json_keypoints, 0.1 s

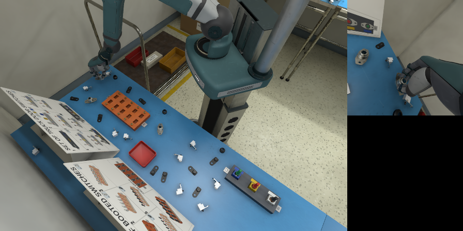R 545 -260 57, 0 0 -100, 87 -50 0, 16, tips 15 31 124, 24 61 125, 6 61 125. Base. Camera 415 581 870, -18 -50 -85, -95 30 2
{"arm": {"points": [544.9, -260.3, 176.6, 529.6, -251.3, 56.5, 560.6, -269.2, 56.6], "thumb": [14.7, 30.7, 124.1], "index": [24.2, 61.5, 125.4], "middle": [6.2, 61.4, 124.9]}, "base": [0.0, 0.0, 0.000]}

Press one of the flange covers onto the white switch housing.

{"arm": {"points": [538.6, -231.4, 196.4, 528.9, -225.8, 76.5, 547.3, -235.3, 76.4], "thumb": [17.7, 55.7, 115.1], "index": [22.1, 48.5, 121.4], "middle": [5.2, 50.4, 119.9]}}
